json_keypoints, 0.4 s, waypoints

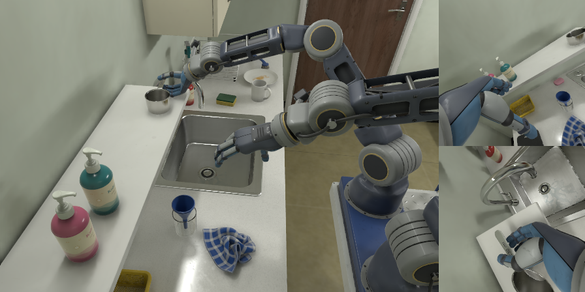R 887 -394 400, 99 3 -11, -9 -28 -96, 26, tips 13 20 104, 17 60 105, 5 57 105, -10 56 102. L 584 55 499, 21 -25 -94, -97 -20 -16, 81, tips 13 10 103, 18 -89 104, 3 -90 105, -11 -90 102. Camera 560 580 966, 10 -76 -64, -99 -13 0
{"right": {"points": [767.6, -397.2, 412.7, 889.1, -387.6, 422.2, 884.7, -400.5, 378.0], "thumb": [12.8, 19.8, 104.0], "index": [17.5, 60.4, 105.1], "middle": [5.1, 56.8, 105.0], "ring": [-10.5, 55.7, 101.8]}, "left": {"points": [558.1, 84.7, 612.2, 535.0, 44.3, 490.7, 632.1, 64.8, 507.0], "thumb": [12.6, 10.3, 103.3], "index": [17.8, -89.0, 104.3], "middle": [3.4, -89.5, 105.3], "ring": [-10.6, -90.1, 102.1]}}

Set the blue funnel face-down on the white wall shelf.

{"right": {"points": [732.5, -402.3, 413.6, 854.4, -391.4, 427.3, 849.2, -406.9, 374.5], "thumb": [12.6, 14.8, 104.1], "index": [17.5, 63.6, 105.1], "middle": [3.3, 64.2, 105.0], "ring": [-10.5, 64.4, 101.8]}, "left": {"points": [594.3, 72.1, 528.9, 591.8, 2.4, 419.0, 683.5, 37.6, 440.7]}}
